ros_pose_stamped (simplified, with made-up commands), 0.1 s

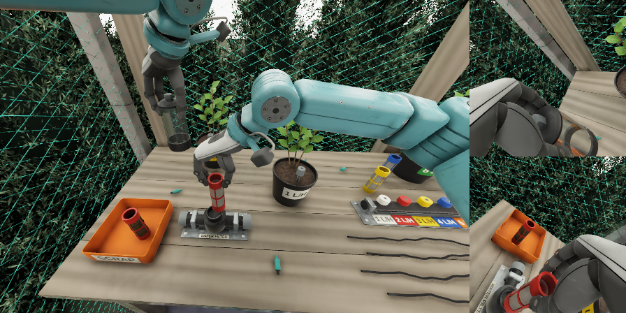R 463 16 209, -1 0 -100, 36 93 0, 28, tips 15 24 124, 22 67 125, 4 67 125. L 569 109 341, 0 0 -100, -62 -79 0, 47, tips 15 -15 124, 21 -78 125, 4 -76 125. Base. Camera 204 -7 481, 79 -7 -61, -9 -100 0
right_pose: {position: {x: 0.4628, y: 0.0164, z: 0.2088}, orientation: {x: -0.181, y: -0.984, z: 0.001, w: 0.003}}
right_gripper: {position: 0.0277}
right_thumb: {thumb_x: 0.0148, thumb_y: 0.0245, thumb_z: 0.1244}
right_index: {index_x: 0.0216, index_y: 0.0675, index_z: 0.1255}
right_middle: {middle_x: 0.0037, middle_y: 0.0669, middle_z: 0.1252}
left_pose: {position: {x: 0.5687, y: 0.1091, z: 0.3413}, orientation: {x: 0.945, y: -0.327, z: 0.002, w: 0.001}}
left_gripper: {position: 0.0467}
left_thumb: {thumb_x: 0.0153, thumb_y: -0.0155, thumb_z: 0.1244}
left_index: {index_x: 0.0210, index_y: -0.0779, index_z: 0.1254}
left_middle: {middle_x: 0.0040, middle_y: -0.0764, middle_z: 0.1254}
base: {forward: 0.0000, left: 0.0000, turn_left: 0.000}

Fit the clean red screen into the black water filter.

right_pose: {position: {x: 0.4711, y: 0.0297, z: 0.1888}, orientation: {x: -0.185, y: -0.983, z: 0.001, w: -0.001}}
right_gripper: {position: 0.0130}
right_thumb: {thumb_x: 0.0167, thumb_y: 0.0441, thumb_z: 0.1194}
right_index: {index_x: 0.0206, index_y: 0.0534, index_z: 0.1214}
right_middle: {middle_x: 0.0040, middle_y: 0.0611, middle_z: 0.1231}
left_pose: {position: {x: 0.5686, y: 0.1090, z: 0.3415}, orientation: {x: 0.945, y: -0.327, z: 0.002, w: 0.001}}
left_gripper: {position: 0.0321}
left_thumb: {thumb_x: 0.0175, thumb_y: -0.0405, thumb_z: 0.1194}
left_index: {index_x: 0.0203, index_y: -0.0617, index_z: 0.1224}
left_middle: {middle_x: 0.0043, middle_y: -0.0692, middle_z: 0.1239}
base: {forward: 0.0001, left: 0.0000, turn_left: 0.000}
